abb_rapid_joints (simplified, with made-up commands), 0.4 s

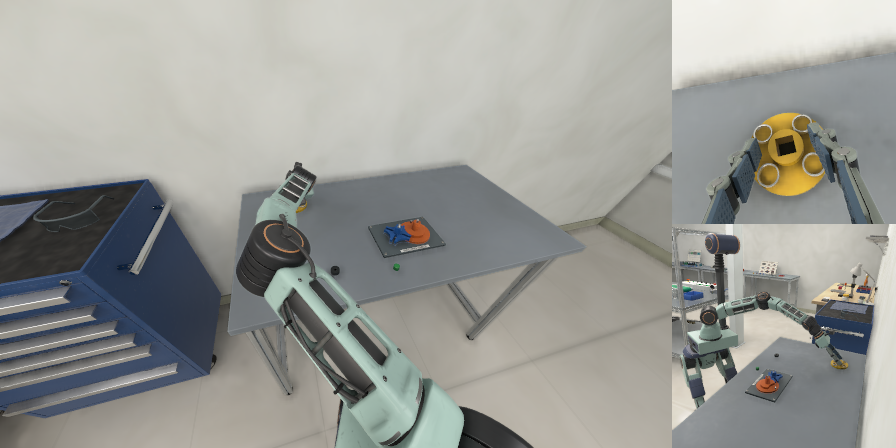R joints 113 -72 116 65 -88 -38 -44, 688 511 38, 57 41 -71, 60 -80 1, 60. Torso joints 281. Base. Head 15 42. Camera 1 156 574, 72 19 -66, 25 -97 0
MoveAbsJ [113.2,-71.8,115.7,64.5,-88.2,-38.4,-44.3], v10, fine, tool0;
g_MoveTo 60.1;
Set_torso [280.7];
Set_base [0.0,0.0,0.0];
Set_head [14.5,41.7];

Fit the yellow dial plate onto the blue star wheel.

MoveAbsJ [113.3,-71.8,115.8,64.6,-88.0,-38.3,-44.5], v10, fine, tool0;
g_MoveTo 20.1;
Set_base [0.0,0.1,0.0];
